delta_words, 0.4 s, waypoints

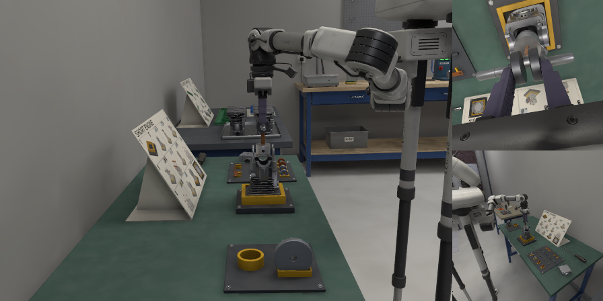R 99 202 1224, -2 100 1, -5 1 -100, 32. Base. Camera 1290, -1 23 97, 100 4 0

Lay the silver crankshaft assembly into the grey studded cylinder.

R down 33 close 32 B500500500
